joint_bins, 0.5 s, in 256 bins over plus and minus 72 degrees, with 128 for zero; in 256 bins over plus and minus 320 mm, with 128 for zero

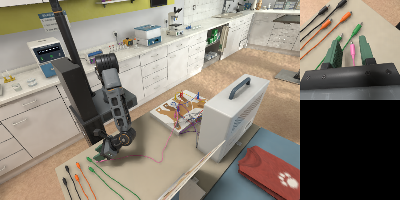R joints 111 49 101 -62 69 -31, -234 -338 62, -70 48 -53, 57 82 -1, 37. Torso joints 575. Base. Camera -299 -886 699, 49 65 -58, 75 -65 -8

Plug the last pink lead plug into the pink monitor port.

128 138 122 127 126 133 64 128 128 128 128
